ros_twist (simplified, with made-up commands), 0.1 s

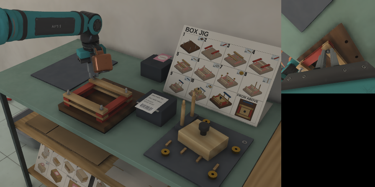R 653 -51 101, 0 0 -100, 83 -56 0, 14. Base. Camera -252 -759 730, 74 40 -54, 47 -88 -1

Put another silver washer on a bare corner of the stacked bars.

twist: {linear: {x: -0.004, y: 0.006, z: -0.028}, angular: {x: 0.00, y: 0.00, z: 0.00}}
gripper: {position: 0.000}
cmd_vel: {linear: {x: 0.000, y: 0.000}, angular: {z: 0.00}}
